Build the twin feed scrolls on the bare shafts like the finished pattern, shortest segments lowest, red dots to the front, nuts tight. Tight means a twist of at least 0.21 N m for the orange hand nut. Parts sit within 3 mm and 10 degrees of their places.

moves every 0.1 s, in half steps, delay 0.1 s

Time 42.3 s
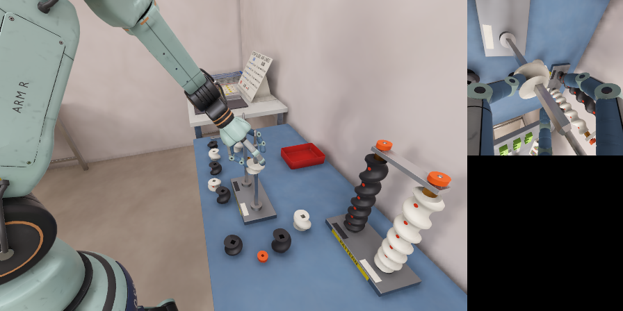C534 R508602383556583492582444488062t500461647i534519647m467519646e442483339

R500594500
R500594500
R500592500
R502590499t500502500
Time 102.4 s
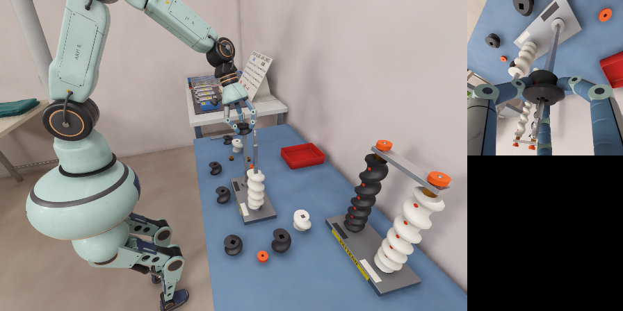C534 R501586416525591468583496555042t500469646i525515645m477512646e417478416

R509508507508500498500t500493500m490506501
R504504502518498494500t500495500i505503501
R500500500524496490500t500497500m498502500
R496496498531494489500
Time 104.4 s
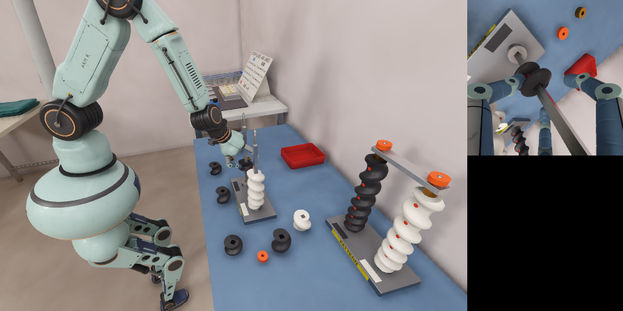C534 R501624414547583530570444544061t500461646i533519646m467519646e438493403

R500564500
R500542500
R500526500
hold
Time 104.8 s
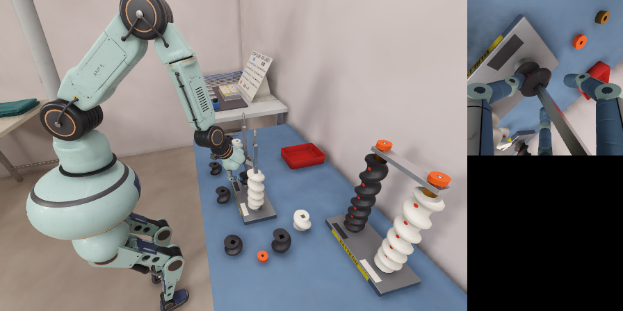C534 R501636414547583530570444544061t500461646i533519646m467519646e445501403

R500502500
hold
hold
R496498498t500495500i505503500m495503500
R494496497t500494500
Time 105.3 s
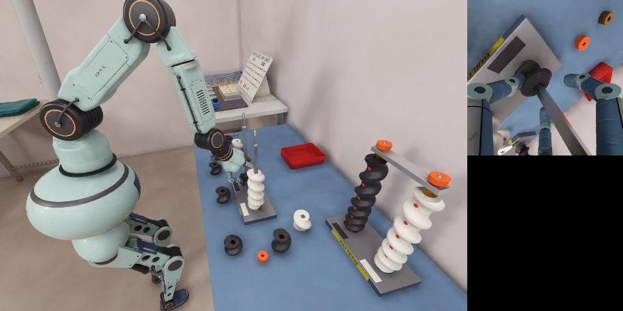C534 R501637414547583530570444544061t500461646i533519646m467519646e445501402

R493496495
R493496495t500498500
R494496497
R494498497
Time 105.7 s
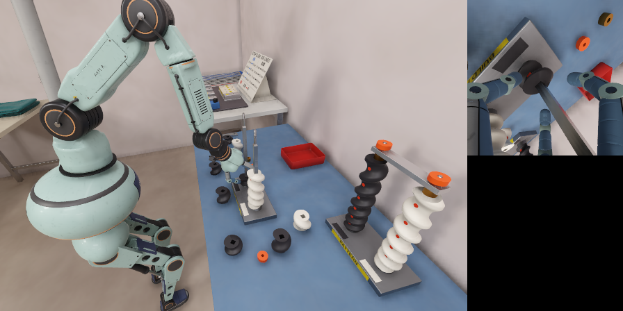C534 R499636413547583530570444544072t500456646i538522646m462522646e444500402

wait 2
R500500500
hold
R499496498
R490484494
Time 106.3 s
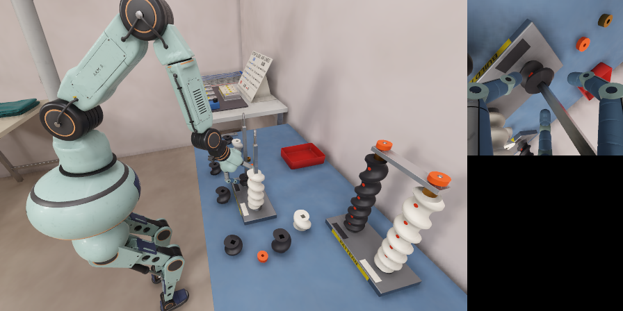C534 R499636413547583530570444544072t500456646i538522646m462522646e444500402

R480468489
R470446480
R462432474t500501500i499500500m501499500
R456424465499504505500t500504499i495497499m505497499
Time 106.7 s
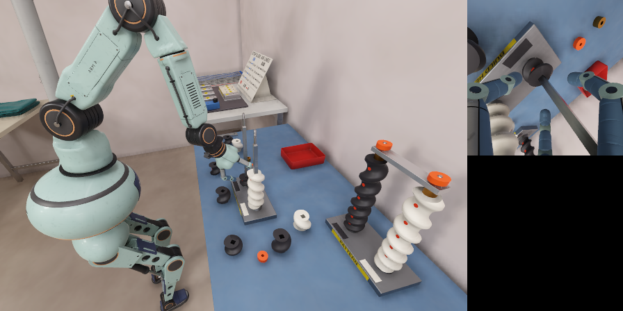C534 R494627410548583530570444544072t500456646i538522646m462522646e435490400

R458426455497508511500t500501500i500499500m500499500
R464442438495516519500m499500500
R470462418492524526500i502501501
R485490400489530529500
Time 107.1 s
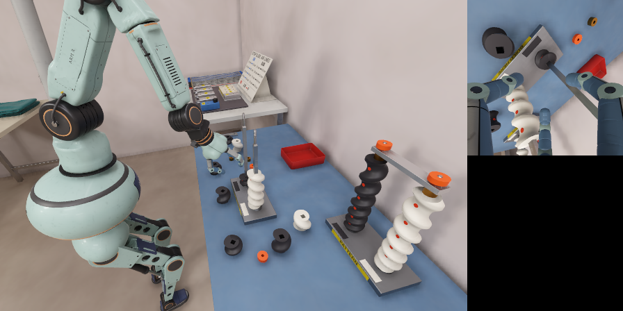C534 R485613398541588524579452539069t500457646i537521646m463521646e420479397

R497514388486534531500
R505532386483536531500
R509546388482538529500
R513556391479538528500
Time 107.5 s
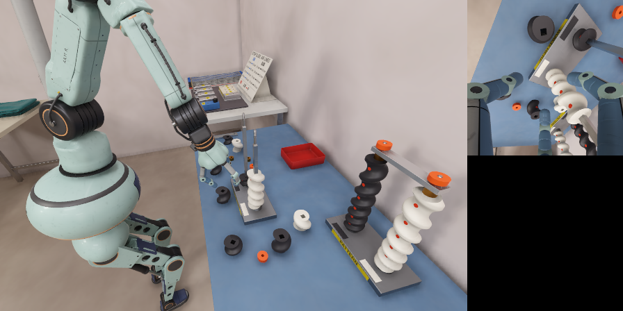C534 R483616374525597507594474520070t500457646i537521647m463521646e426483390

R516564396478538527500
R515570408476538523500
R515574419474536520500
R511566440479528515500
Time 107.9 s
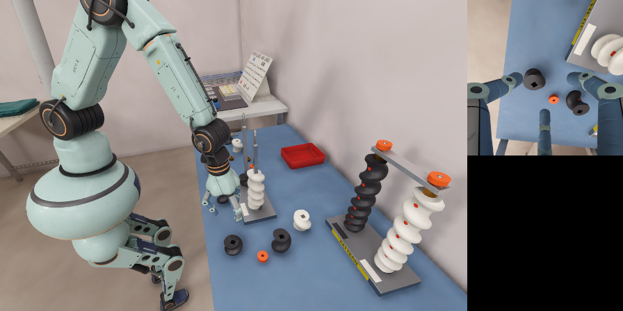C534 R485630353505599489600494495070t500457646i537521647m463521646e440497382

R508552463483520510500
R503530482
R501510495
hold
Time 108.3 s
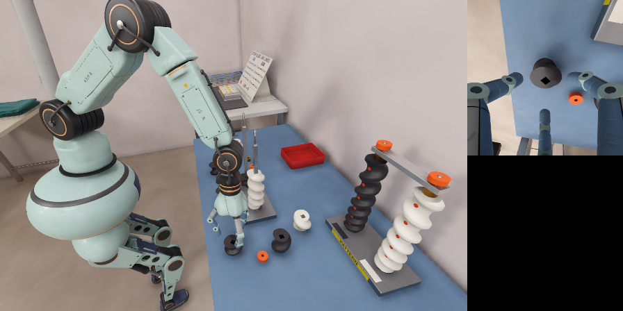C534 R486639346497598480599500484070t500457646i537521647m463521646e445504381

hold
R499510498
R500518496500496500500
R500526496
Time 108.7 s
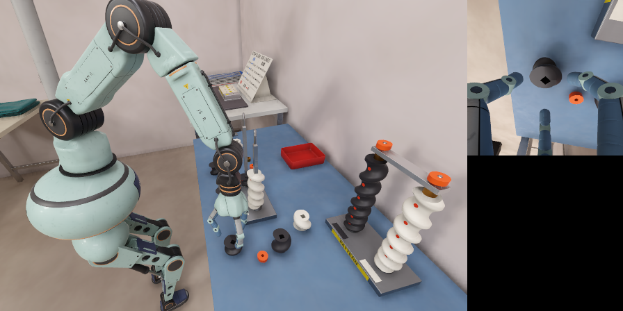C534 R486641345497598480599500484070t500457646i537521647m463521646e446505380

R501532497500496500500
R502532499
R502530499t500505500i495497500m504498500
R502524499
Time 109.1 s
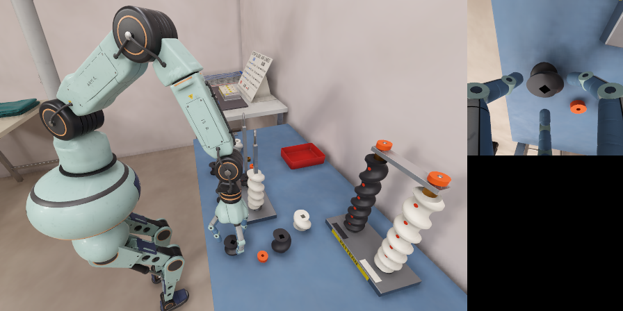C534 R486647345497598479599500486070t500457646i537521647m463521646e449510379

R500518500t500505500m504498500
R501510502t500505500i495497500m504498500
Rt500505500i495497500m504498500
Rt500505500i495497500m504498500
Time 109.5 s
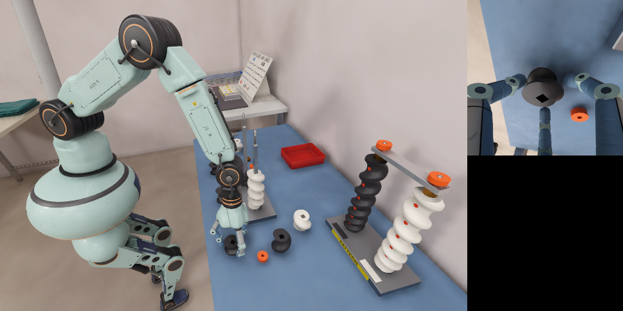C534 R486651345497598479599500486058t500463646i531518647m467519646e450513379

Rt500505500i495497500m504498500
Rt500505500i495497500m504498500
Rt500505500i495497500m504498500
Rt500505500i495497500m504498500
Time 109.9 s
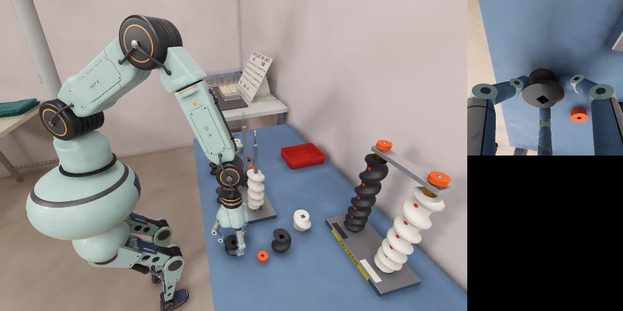C534 R486651345497598479599500486046t500469647i526515647m472516646e450512379

Rt500505500i495497499m504498500
Rt500501500i498499499m501500500
Rt500503498i493496497m506496498
Rt500507497i489494495m511494496
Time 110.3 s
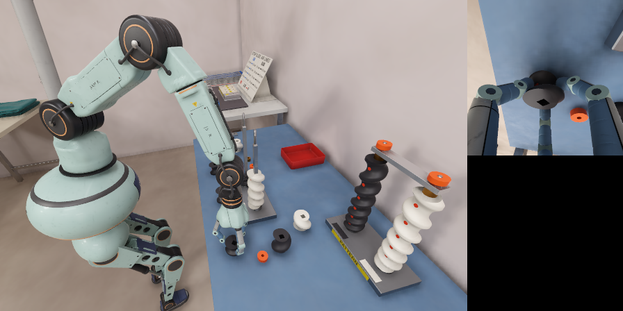C534 R486651345497598479599500486040t500473647i523513647m473515647e450512379

R500502500t500510496i486492494m514492495
R500500500t500508497i488494495
R500488500t500508497i488494495m513493495
R498472501
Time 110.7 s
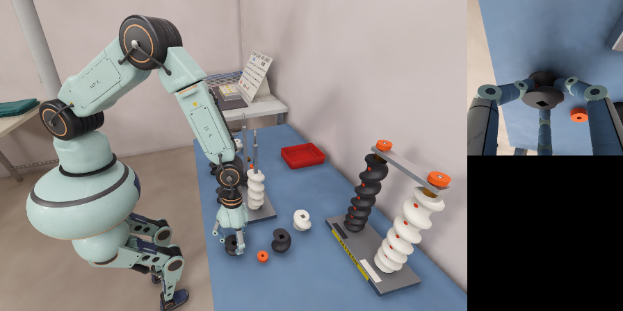C534 R486650345497598479599500487035t500476645i520511645m475514646e450512379

R500450507503496501500
R503428517504492500500
R504408530509488499500
R503398540511484498500
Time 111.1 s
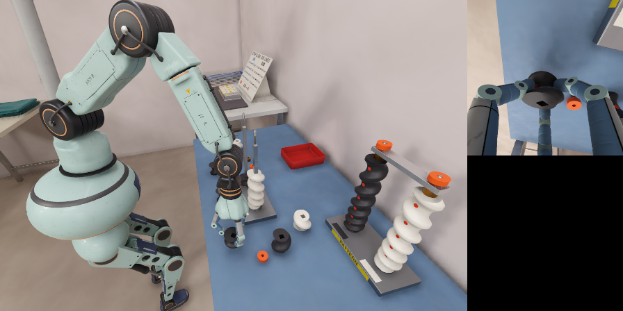C534 R486638347499598482600500491035t500476645i520511645m475513646e443501382

R506392545513482499500
R508390549513480502500
R508390553510480501500
R509390555510480501500
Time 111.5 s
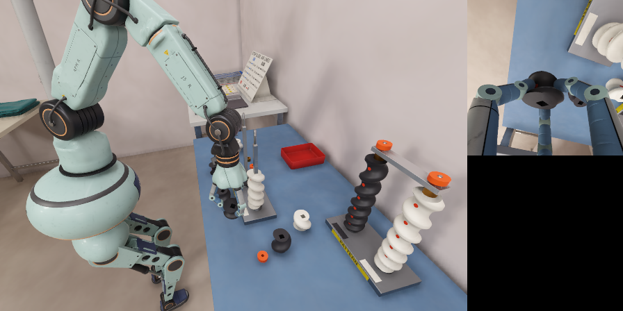C534 R488614358501599490600499505035t500476645i520511645m475513646e430486389

R509390555508480502500
R510392557504480502500
R512394560500480500500
R511394563497480499500
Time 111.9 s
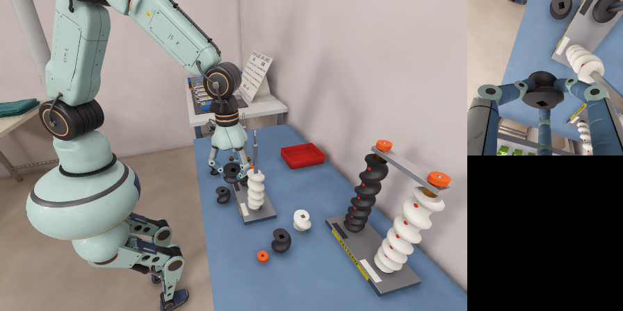C534 R490590370502600494598499520035t500476645i520511645m475513646e418477396

R513398566494480497500
R514402571490480494500
R516408579486478492500
R518422587485480490500
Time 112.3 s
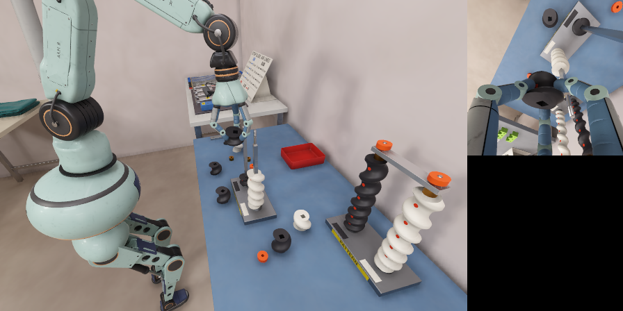C534 R493568385507599488594497535035t500476645i520511645m475513646e407472403

R520450593483480487500
R520478593480482486500
R517500576484484489500
R513514555488488491500
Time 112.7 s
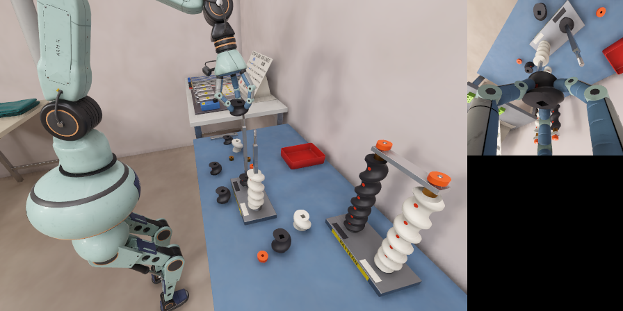C534 R498559405519595476587495548035t500476645i520511645m475513646e404471409

R506512526
R501504509
hold
hold
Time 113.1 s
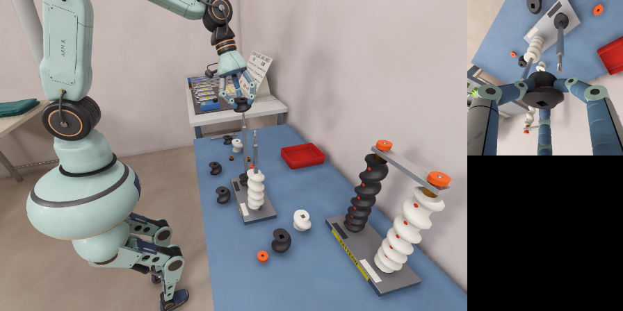C534 R499561410522594473585495552035t500476645i520511645m475513646e404471410

hold
hold
R501504509498500497500
R502508520495500496500
R503514526493498495500
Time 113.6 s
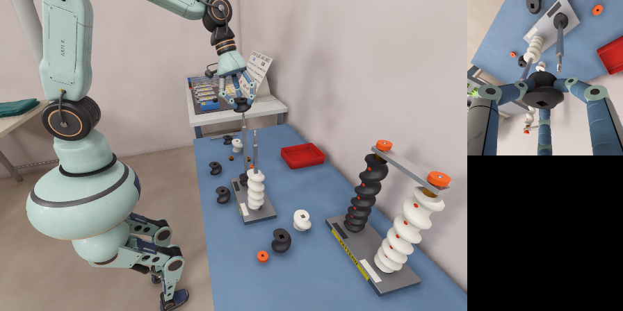C534 R499562411523593473585494552035t500476645i520511645m475513646e405471411

R503518526493498495500
R501520518
R501522509
R499526503
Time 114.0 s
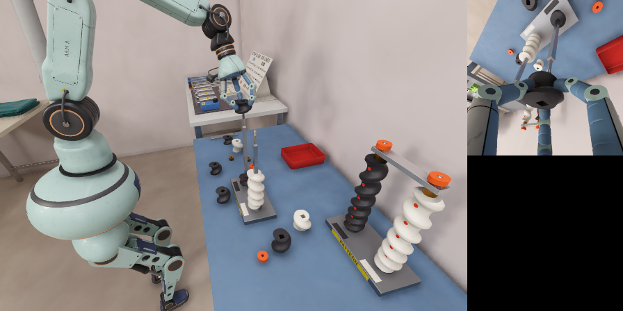C534 R500566416526592469585494553035t500476645i520511645m475513646e407473413

R501532502
R500542500
R500546500t500508498m514494495
R500544500
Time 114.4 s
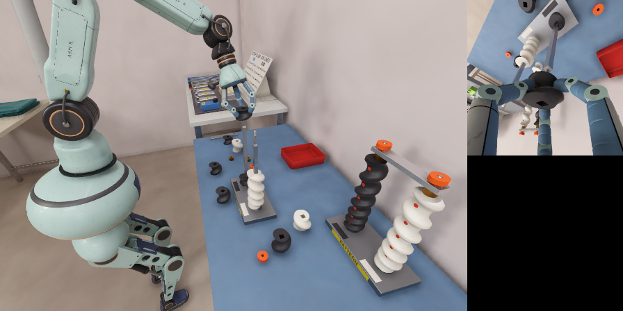C534 R500574416525592469585494553035t500476645i520511645m475513646e410474414

R500540500
R500534500
R503526501t500506498i491496497m510495496
R505522501t500502499i497499499m503498499
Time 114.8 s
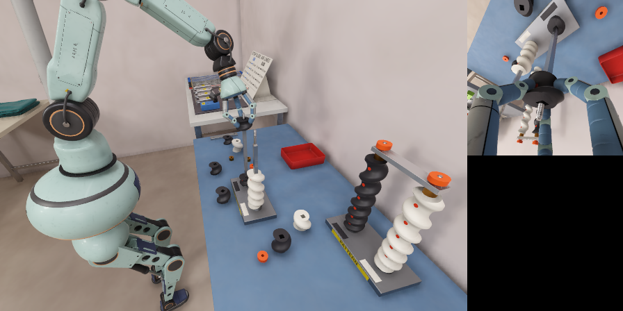C534 R500582416526592469585494553034t500476646i520511646m476514646e414476415

R508516502t500499500i500501500m499501500
R511514503t500498500i502503500m497502500
R512512505t500497500i504504500m495504500
R512512505t500490499i512509500m490506500
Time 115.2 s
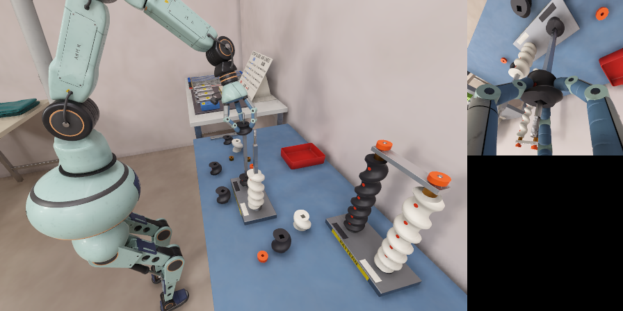C534 R501585416525592469585494552040t500471646i522512646m475515646e416478416

R511510503t500490499m493504500
R508508502507498496500t500491500
R503504498517496493500t500494500i503502500
R498500497524494490500m500500501
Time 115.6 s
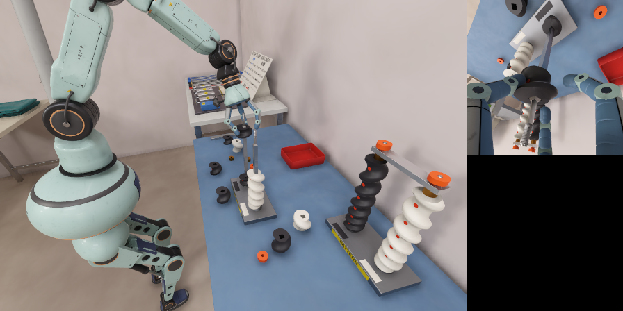C534 R503588417527592472584491553063t500459646i533519646m467519646e416478415

R495498496529494490500t500500501
R495496496533492490500t500502501i500500501
R494496494533492490500t500504501
R496496493533492490500t500504500
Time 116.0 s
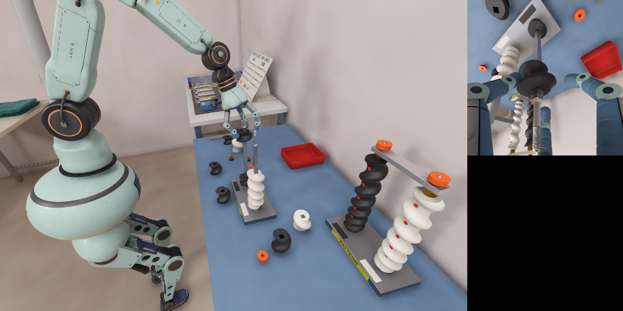C534 R502587416536593495580472553064t500457647i534519646m467519647e410474409

R496498493532492488500t500504500
R496498493531492489500
R496502493529494490500t500503499
R499518494526494489500
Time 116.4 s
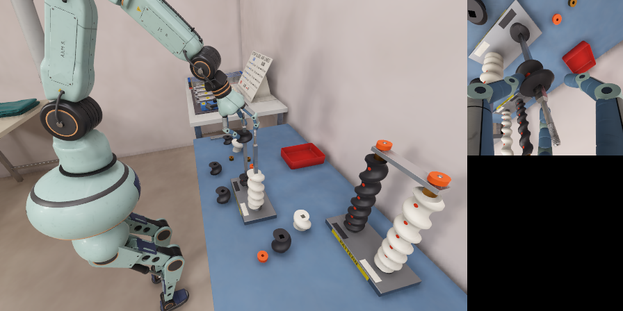C534 R501586415543588517574454549062t500461647i533519647m467519647e409473405

R500536496521494492500
R501560497513496495500
R500580500
R500590500
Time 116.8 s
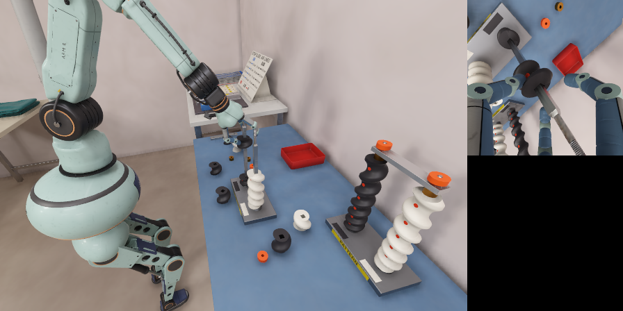C534 R501596414547583530570444544061t500462646i533519647m467519647e418477403

R501592502
R500592500
R500586500
R500576500
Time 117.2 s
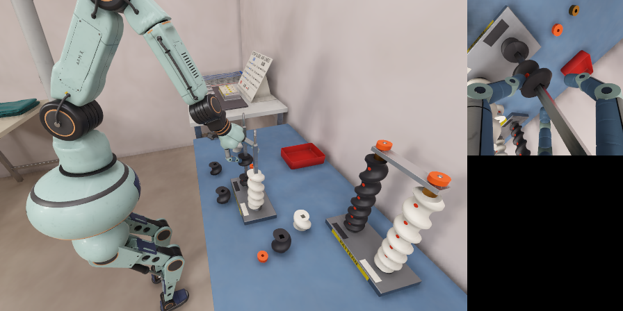C534 R501617414547583530570444544061t500462646i533519647m467519647e433488403

R500562500
R500538500
R498520501
R498510501
